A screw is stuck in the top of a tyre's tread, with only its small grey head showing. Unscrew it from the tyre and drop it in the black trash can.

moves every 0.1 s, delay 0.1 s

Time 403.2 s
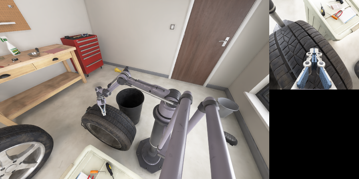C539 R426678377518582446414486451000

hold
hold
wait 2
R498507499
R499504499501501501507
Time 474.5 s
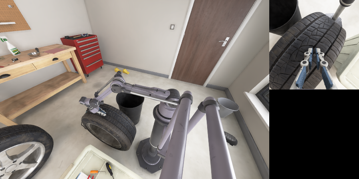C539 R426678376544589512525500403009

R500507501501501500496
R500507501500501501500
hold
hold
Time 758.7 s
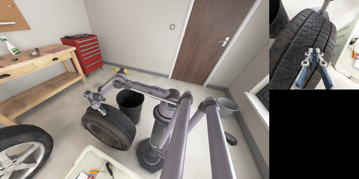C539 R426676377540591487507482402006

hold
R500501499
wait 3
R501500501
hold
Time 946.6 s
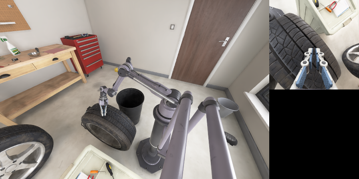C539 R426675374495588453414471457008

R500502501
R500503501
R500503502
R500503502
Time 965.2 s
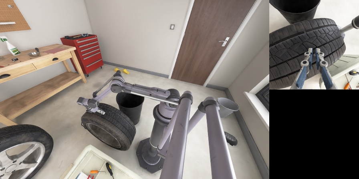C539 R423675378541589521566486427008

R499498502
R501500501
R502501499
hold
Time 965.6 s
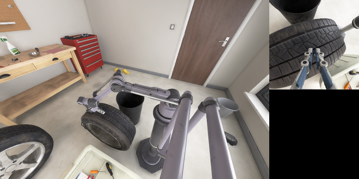C539 R423674378541589521567487427008

R500500499
hold
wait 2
R500501500
R500502500
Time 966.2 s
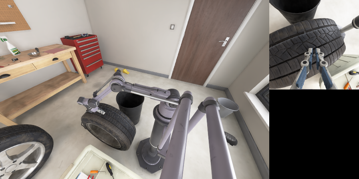C539 R423674378540589521567487427008

R500502500
R499502500
R498503500
R498504500
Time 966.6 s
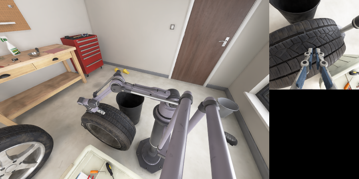C539 R423675378541589521566487427008

R498505500
hold
hold
R499505500
R499506500500500501492
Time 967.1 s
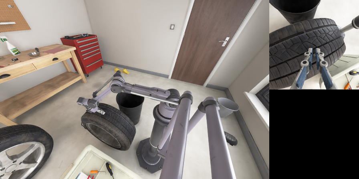C539 R423675378541589521566486426008

R499508499
R499510499
hold
hold
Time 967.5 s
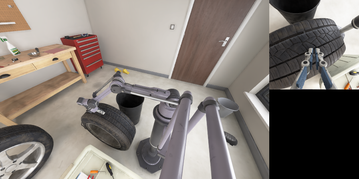C539 R423675378542588521566486426006

hold
R499510499500492501500
R499510500501484501500
R499509500501481501500
R498509500501481501500
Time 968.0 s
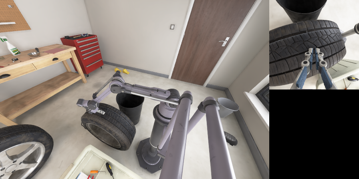C539 R423675378539588528576487436006

R498509499502481501500
R498509499502481501500
R497507496499488501500
hold
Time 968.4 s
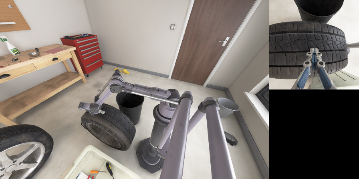C539 R423676379530587540590488458000

R498505495499499501500
hold
R498504495498499501510
R498502496498499501507
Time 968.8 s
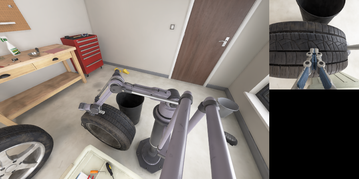C539 R423676379529586541590489459000

R499500497
R500496497
R500492498499502500500
R500493499499508500500
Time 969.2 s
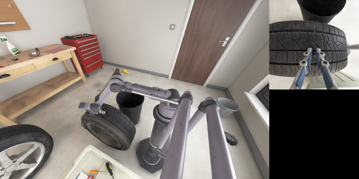C539 R423675378529587540591489459013

R501496500498515500500
R501498500498518501500
R500499499498518501500
R499501499497518501500
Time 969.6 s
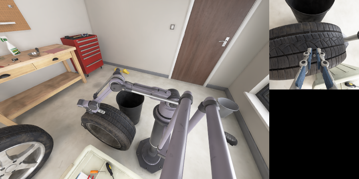C539 R423673378536588530580488441013

R500501500498517500500
R500501500499511500500
R500502500
R500502500
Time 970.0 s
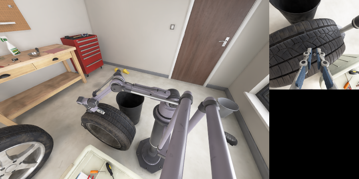C539 R423674378541589520566487426013

hold
hold
R500500502500498500496
R500500503500497500500
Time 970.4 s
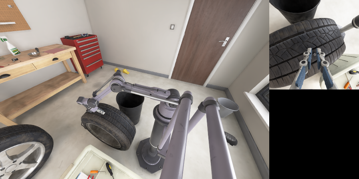C539 R423674378540589521567487427013

R500500501500498500500
R501501498500499500500
hold
hold
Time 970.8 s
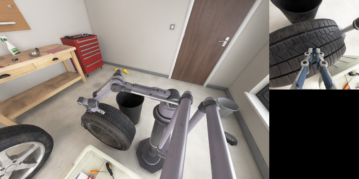C539 R423674378540589522569487428008

hold
R500501500
hold
R500502500
R499502500
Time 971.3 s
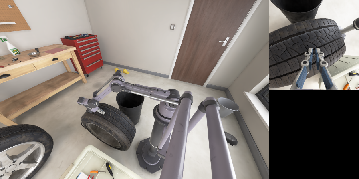C539 R423675378540589522569487428008

R499502500
R499503500
R499504500
R498505500
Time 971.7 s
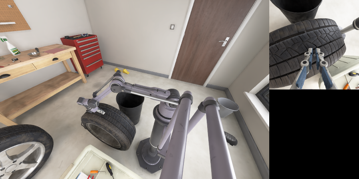C539 R423675378540589522568486428008

hold
hold
hold
R500501499
R500498499
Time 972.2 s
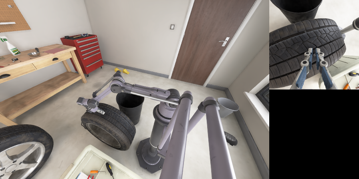C539 R422675378541589522568486428008

R499497501
R499498502
hold
R501501499
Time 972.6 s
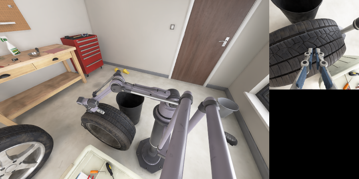C539 R422674379540589522569487428008

hold
hold
hold
R500499501
R499499502
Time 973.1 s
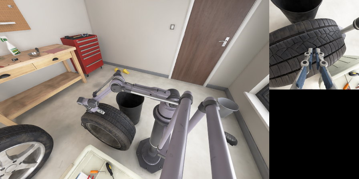C539 R423674378540589522569487428008

R500500501
R501501499
R501500498
hold
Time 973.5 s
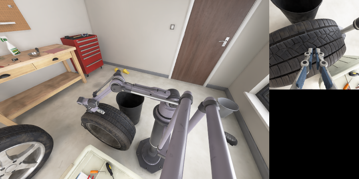C539 R423674378540589522569487428008

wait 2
R500501500
R500502500
R500502500
R499502500
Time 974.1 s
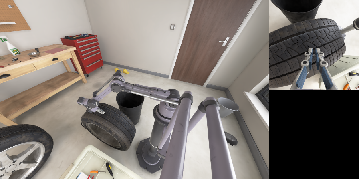C539 R423675378540589522569487428008

R499502500
R499503500
R498504500
R498505500
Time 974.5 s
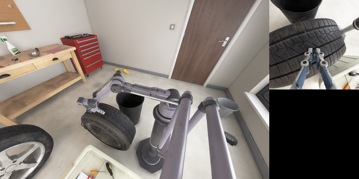C539 R423675378540589522568486428008

hold
hold
R499505500
R499506500500500501492
R499508500
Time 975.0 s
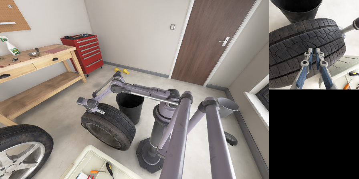C539 R422675378541589522568486428008

R499510500
R499510500
hold
hold
R499510500501492501500
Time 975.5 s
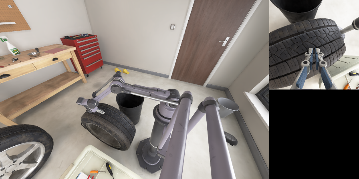C539 R422675378541588522568486428006

R498510500502484501500
R498510500502481501500
R498510500501480501500
R498510500501480501500
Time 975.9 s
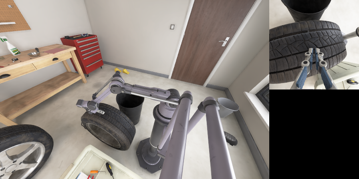C539 R422675378538588529578487438006

R498510500501482501500
R498510500501488501500
hold
hold
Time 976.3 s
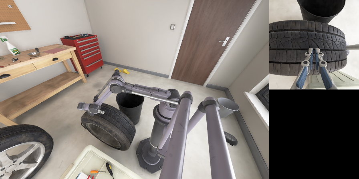C539 R421675378530586541591487461006

R498510500499491502500
R498510499500484501500
R498510498501481501500
R498510498501480501500
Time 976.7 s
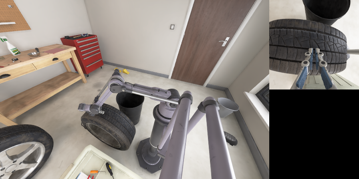C539 R421675378525586545595487472006

R498510498500480500500
R498510498500482500500
R498510499499489501500
R498510499498495501500
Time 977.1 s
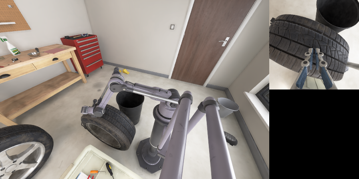C539 R421675378512584553599487498006

hold
hold
R498510498499491501500
R498510498500484500500
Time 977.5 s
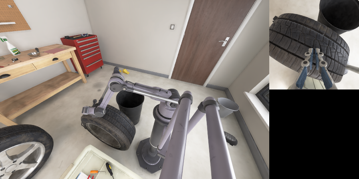C539 R421675378510584553599487502006

R498510497500481500500
R498510497500480500500
R498510497500480500500
R498510497499482500500
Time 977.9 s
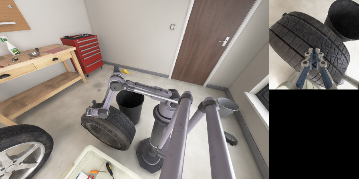C539 R421675377499583556596485523006

R498509498498489500500
hold
hold
R499506498498499500510
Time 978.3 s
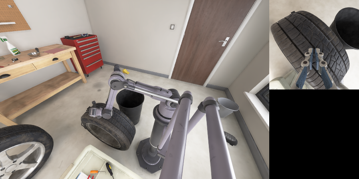C539 R421675377489582556590484541006

R500502499498499500507
R500499499
R501495500499500501500
R500493500499505501500
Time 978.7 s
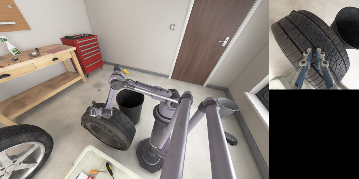C539 R421675377489583555589484542013

R500494501499512501500
R501497501498520501500
R502499502497526501500
R502500502497531501500
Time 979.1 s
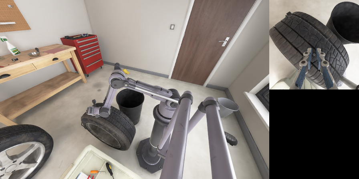C539 R421673377497584554596487526013

R502501502497533501500
R502501502497533501500
R502500501497533501500
R502500501497534501500
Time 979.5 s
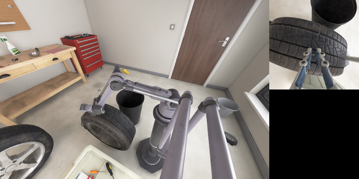C539 R422673378521586546597488479013

R502501501497534502500
R502501500497533502500
R502501500497533502500
R502500500497533502500
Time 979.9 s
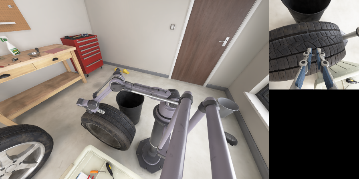C539 R423673378538589526574488434013

R502500500496533501500
R502501499496534501500
R502501499497534502500
R502500499497533502500
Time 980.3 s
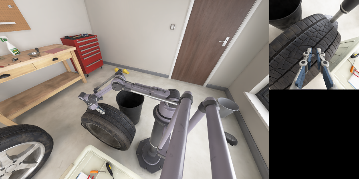C539 R424673378544590500532485407013

R501500499496533502500
R501500499496534502500
R501500499497534501500
R500500499497533501500
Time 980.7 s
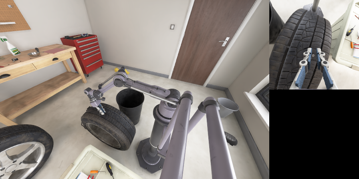C539 R424673377534590475483480404013

R500500499497533502500
R501500499497534502500
R501500499496534501500
R500500499496533501500
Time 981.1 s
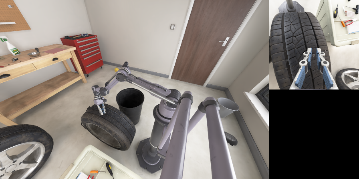C539 R424673377515590458438475425013

R500500499497532502500
R500500500497530502500
R500500500498526501500
R500501500498520500500
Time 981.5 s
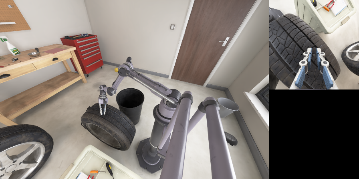C539 R424673376490587452411471465013

R500502499499513501500
R500503500500506501500
R500502500
R499502501
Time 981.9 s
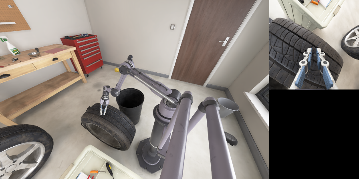C539 R424674376479586454406469485013

hold
R500500500
hold
R500500500500500500496
R499500501500501500500
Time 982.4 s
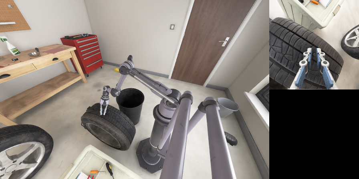C539 R424674376479586454406469485013

R498500501
R499500500
R501501498
hold
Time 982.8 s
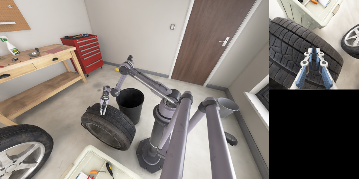C539 R424674376479586454406469486009

hold
hold
R500501500
R500502500
R500502500
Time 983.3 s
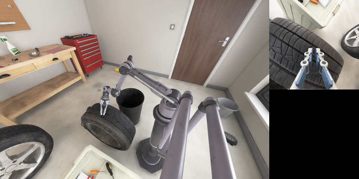C539 R424675376479586454406469486009

R500502500
R500502500
R501503501
R501504501
R501505502500501499500
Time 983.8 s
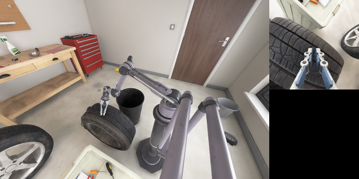C539 R424675376479586454406469486009

hold
hold
R501500501501500499503
R501497500
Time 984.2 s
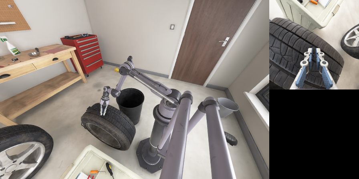C539 R424675376478586453406469486010

R500497499
R499498499500500500496
hold
R500500500
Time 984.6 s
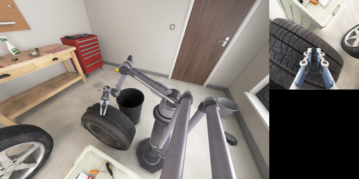C539 R424674376479586454406470486012

hold
hold
R499500501
R499500502
R500500501
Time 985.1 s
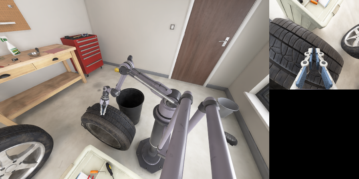C539 R424674376479586454406470486008

R501501499
R501501498
hold
hold
